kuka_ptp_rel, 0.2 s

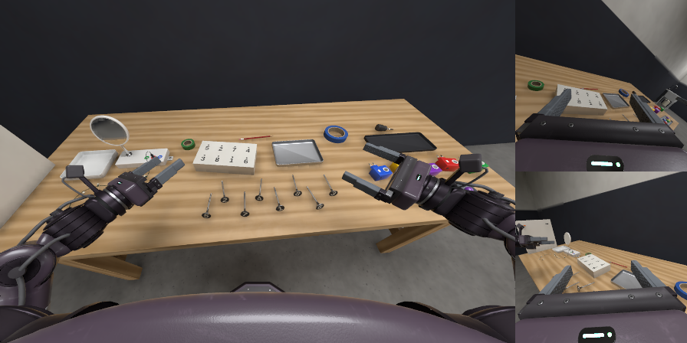R joints -29 33 51 137 -59 24 -125, 407 -245 265, 67 74 -7, 74 -67 5, 110. L joints -31 19 41 143 -50 2 -108, 432 242 232, 87 -50 -7, -44 -81 39, 110. Torso joints 664. Camera 128 0 570, 63 0 -78, 0 -100 0

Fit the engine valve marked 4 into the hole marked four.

R: PTP_REL {A1 0.05, A2 0.08, A3 0.07, A4 -0.04, A5 -0.04, A6 0.03, A7 0.13}
L: PTP_REL {A1 0.07, A2 0.09, A3 0.01, A4 0.08, A5 -0.04, A6 -0.13, A7 0.18}
L: GRIP(70.0)
